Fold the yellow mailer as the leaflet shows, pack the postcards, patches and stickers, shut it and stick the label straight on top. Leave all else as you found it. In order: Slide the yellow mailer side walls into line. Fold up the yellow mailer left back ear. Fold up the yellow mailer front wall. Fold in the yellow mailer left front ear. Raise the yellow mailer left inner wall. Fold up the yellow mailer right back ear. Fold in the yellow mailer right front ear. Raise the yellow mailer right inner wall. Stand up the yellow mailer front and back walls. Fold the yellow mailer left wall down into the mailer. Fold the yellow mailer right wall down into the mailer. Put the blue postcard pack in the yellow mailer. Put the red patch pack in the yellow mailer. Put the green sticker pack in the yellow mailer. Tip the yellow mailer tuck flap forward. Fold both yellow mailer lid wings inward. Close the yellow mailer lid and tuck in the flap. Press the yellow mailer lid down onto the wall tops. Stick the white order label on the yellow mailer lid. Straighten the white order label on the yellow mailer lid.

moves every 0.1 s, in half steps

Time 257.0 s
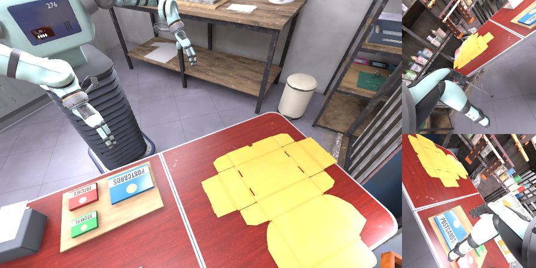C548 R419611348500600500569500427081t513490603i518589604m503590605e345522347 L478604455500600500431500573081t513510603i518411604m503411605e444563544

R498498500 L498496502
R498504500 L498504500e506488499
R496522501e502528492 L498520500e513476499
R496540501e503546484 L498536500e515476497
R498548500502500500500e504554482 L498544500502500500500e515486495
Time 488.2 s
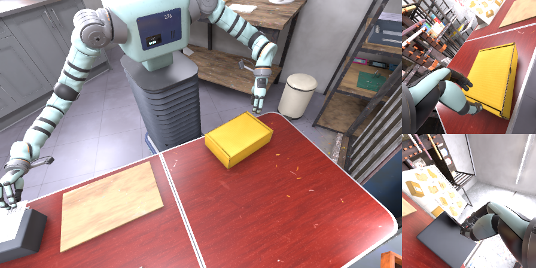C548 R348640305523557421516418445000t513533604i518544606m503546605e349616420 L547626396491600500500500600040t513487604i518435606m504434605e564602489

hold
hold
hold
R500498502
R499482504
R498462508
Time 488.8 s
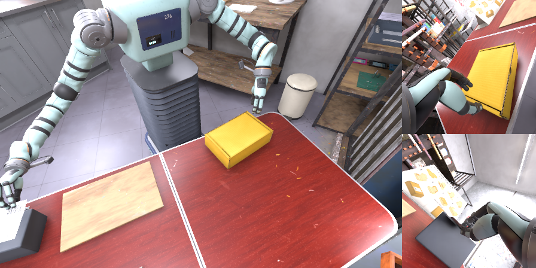C548 R348639305522557421516418445000t513533604i518544606m503545605e348615420 L547626395491600500500500600040t513487604i518435606m504434605e564602489

R496442518
R495430525
R494426527
R495426525
R495428525
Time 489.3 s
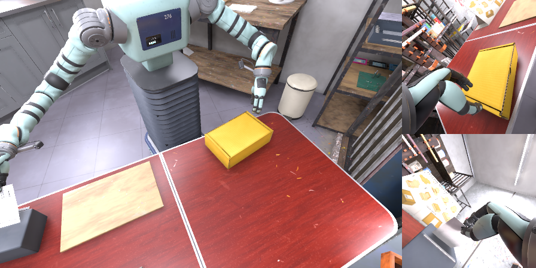C548 R346621310522558421516418445000t513534604i518542605m503544604e338606429 L547626396491600500500500600040t513487604i518435606m504434605e564601489

R497436524
R499460516
hold
hold
hold
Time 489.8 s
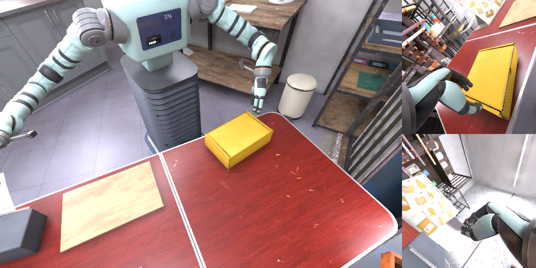C548 R346613314522558421516418445000t513534604i518542605m503544604e334601432 L547626396491600500500500600040t513487604i518435606m504434605e564602489

R500496502
hold
R497494503
hold
hold
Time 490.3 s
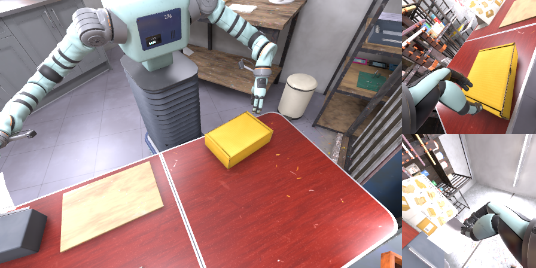C548 R345612314522557421516418445000t513534604i518542605m503544604e334601432 L547626395491600500500500600040t513487604i518435606m504434605e564601489

hold
R545496512500498500500 L502498498500504500500t500497500i500502500m500501500
R591496522500496500500 L503498497498508500500t500492499i500506499m500503499
R609496527500494500500 L505498495498510498500t500497500i500503500m500501500
R609496527500492500500 L505498495500510498500t500501500i500500499m500501500
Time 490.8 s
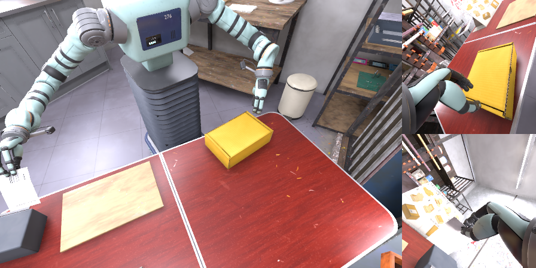C548 R364612318524558422518418445000t513534604i518542605m503544604e336603436 L548626394492600500506500600032t513482604i518439605m504436605e564601488

R607498525500492500500 L503498495500510498500t500503500i500498500
R607498525498490498500 L503500495498510500500t500502500
R607498527498490498500 L503498495498510500500
R605496527500492500500 L503498495498510498500
R605496525500492500500e509512477 L503498495498510498500
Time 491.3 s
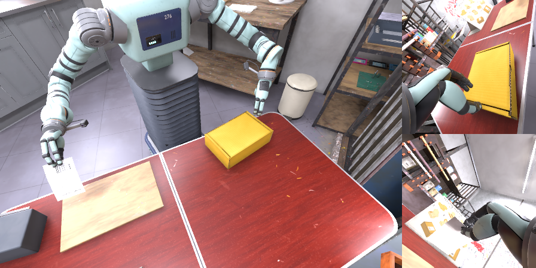C548 R391613325530557423521418447000t513534604i518542605m503544604e340608436 L549627392494600500515501599035t513485604i518437605m504436605e564601485

R605498527500492500500t502509497e512514472 L503498495500510498500
R605496527500492500500 L503498495500510500500
R605496525500492500500 L501498494498510500500
R607498525500492500500 L504498493498510498500
R605498527502492500500 L503498495500510498500
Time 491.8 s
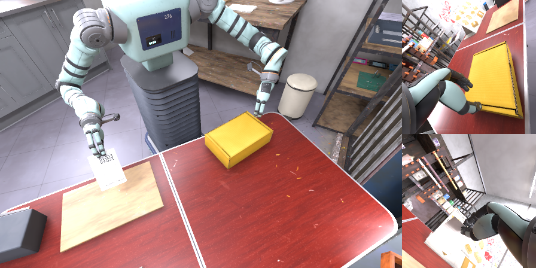C548 R420613332534557425524418448000t513534604i518542605m503544604e347616428 L550627390495600500525501597036t513485604i518437605m504436605e564600483

R605498527502490500500 L503498495500510498500
R605496527500490500500e552534458 L503498495498510500500
R605496527500492498500e562536458 L503498495498510500500
R605498525500492500500e570536462 L501498494498510498500
R605498525500492500500e577534465 L501498494500510498500
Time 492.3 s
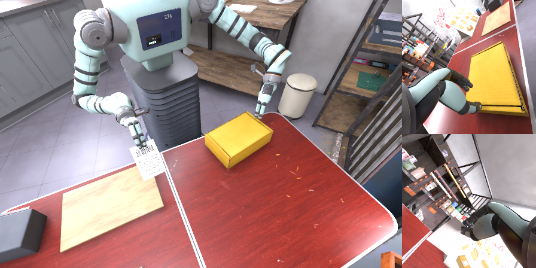C548 R450613340539557428528418450000t513534604i518542605m503544604e363626419 L551627388496600500534501594036t513485604i518437605m504436605e563600480

R605498525500492500500e580532470 L503498495500510498500
R605498527500492500500e583528475 L503498495498508498500
R605498527502492500500 L503498495498508498500
R604498528502492500500 L503498495500510500500
R602500532500492500500 L501498494500510500500
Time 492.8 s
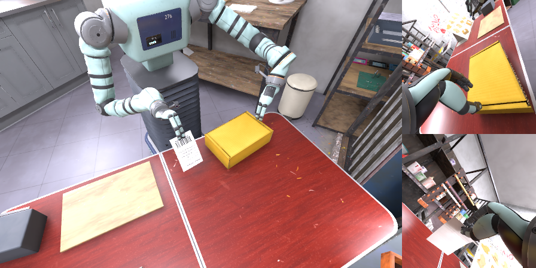C548 R482613349544558431531418452000t513534604i518542605m503544604e388633414 L552628386497600501543501590036t513485604i518437605m504436605e563599477

R600500538500494498500e583508495 L502498492498510498500
R599500544500494498500e572498479 L501496494498510498500
R596502549e564490467 L501496494498510498500
R591504554e565486463 L502498492498510498500
R587504560e570484470 L501498494500510498500
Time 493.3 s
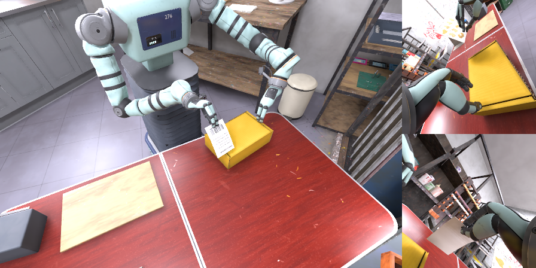C548 R506614361546557432532418453000t513534604i518542605m503544604e408633409 L553628384499600500551501586036t513485604i518437605m504436605e562598474

R587504564e575486494 L501498494500510498500
R581502560e576488518 L501496494498510498500
R568502553e566490524 L501496494498508500500
R538500533 L499496496500506500500
R510498510 L498498500
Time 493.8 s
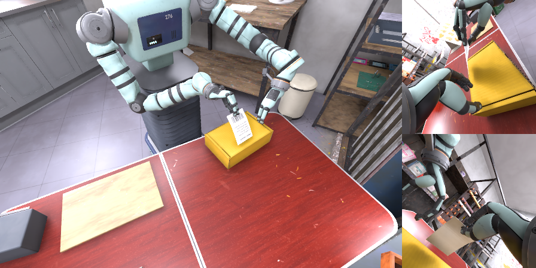C548 R526616375546557432532418453000t513534604i518542605m503544604e425630413 L554628382499600500558500581036t513485604i518437605m504436605e562597470

R498496500
hold
hold
hold
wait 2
R496500499 L496494499
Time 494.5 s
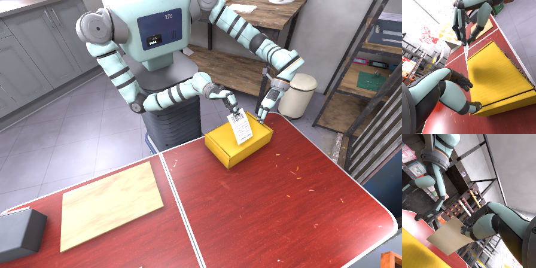C548 R526615375546557432532418453000t513534604i518542605m503544604e425630413 L554628382500600500558500581036t513485604i518437605m504436605e562597471

R495500497
R496498499
hold
Rt502510496i498491496m500498499
R498498502 L496498501
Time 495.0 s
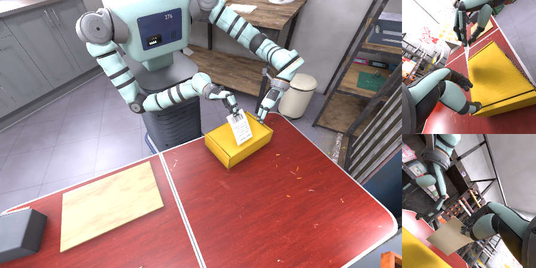C548 R525616375546557432532418453000t513534604i518542605m503544605e425630413 L554628382500600500558500581036t513485604i518437605m504436605e562597470

R500508502502502498500 L490500498
R501518504503506497500e506498501 L482502496
R496524507i501492497e500498492 L478504495
R492528510502502498500e493500494 L480504496
R488532516 L480504496
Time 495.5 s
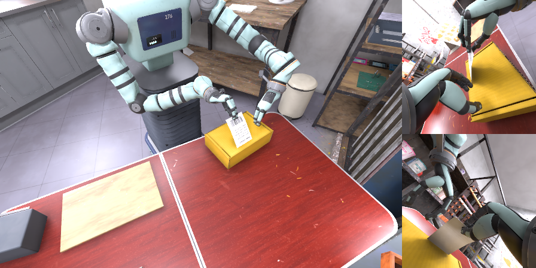C548 R525622376545558432530418450000t513535603i517542605m503544605e425630413 L551630381500600500558500581036t513485604i518437605m504436605e560598469

R485534521503500503500 L480504496
R485538521503500503500 L482504496
R486540519503500503500i499491496 L484502497
R486538517503500503500 L486502497
R488534516504500501500 L481502494
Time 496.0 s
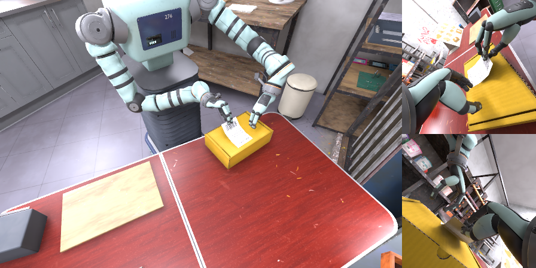C548 R522633382544561434531421448000t513534604i518542605m503544605e420633417 L547631379500600500558500581036t513485604i518437605m504436605e559599468

R492520509 L454506476
L428510456
L426516453
L440522463
L465526480
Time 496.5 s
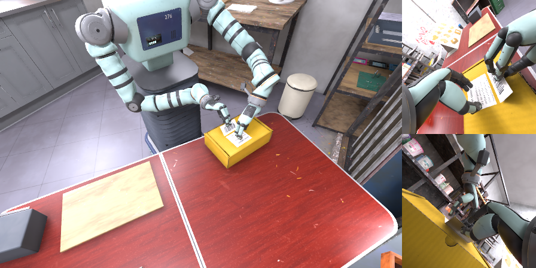C548 R521636383544561434531421447000t513534604i518542605m503544605e419633418 L532636369500600500558500581035t513485604i518437605m504436605e551602458

L487526495498498500500
L498516502
hold
hold
Lm499500501
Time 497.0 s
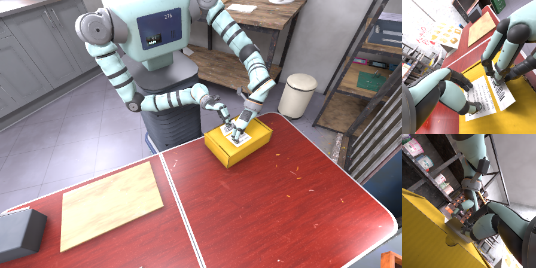C548 R521636382544561434531421447000t513534604i518542605m503544605e419633418 L530639368500600499558501582035t512485604i518437605m504437605e550603458

hold
Rt501505498i499496498m500499499 Lt501499501
R498494502t500501500i500499500m500499500
R498492502t500499500i500501500m500501500
R498492502t500499500i500502500m500502500 Lm500499501
R498492502t500498500i500503500m500503500
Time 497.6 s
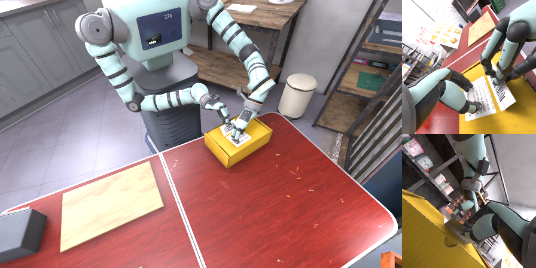C548 R521636383544561434531421447000t513532604i518542606m503544605e419633418 L530639368500600499558501582035t512485605i517437605m503437605e550603458

R500492502t500498499i500505500m500504500
R500492502t500492499i500513500m500509500
R497492503t500491499i500514500
R494492509t500491499
R488490516m500503501 Lt501499499
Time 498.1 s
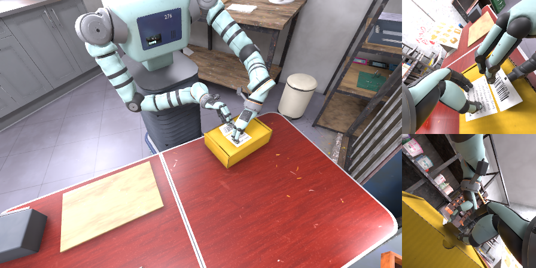C548 R521635383544561434531421447019t513521604i517552605m503554605e419633418 L530639368500600500558500582035t513485605i518437605m504438605e550603458

R484488525 Lm499498501
R481488531e486506509 Lm499497502
R478486536t500501500
R476486538t500502500 Lt497499500m500495502
R479488530t500504500 Li500498501
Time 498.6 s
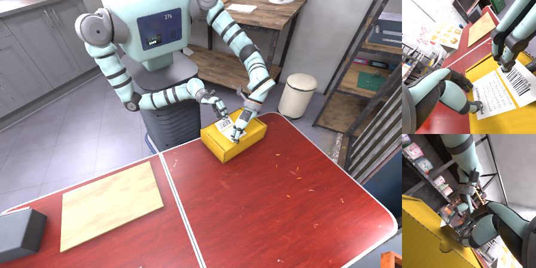C548 R516633390544561434531421448026t513517604i517556605m503556605e415635422 L530639368499600499558501582033t515484604i518438605m503439605e550603458

R488494516t500504500 Li500498501
Rt500504500 Lt497500501i500498501m500495502
hold
Rt500502500 Lt498501500m500495501
hold
hold
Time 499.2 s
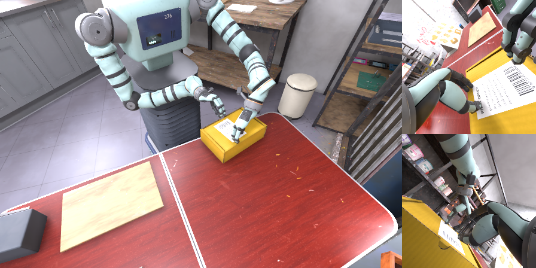C548 R514632392544561434531421447021t513523604i517556605m503556605e414635423 L530639368499600499558501582034t512484604i518438606m503437605e550603458

R500498498 Li500497500m500495501
Lt498501500
Lt498502500
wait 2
R463494482t500494500i500506500m500506500 L494490511
R426488464t500489500i500512500m500512500 L487476522t499502501
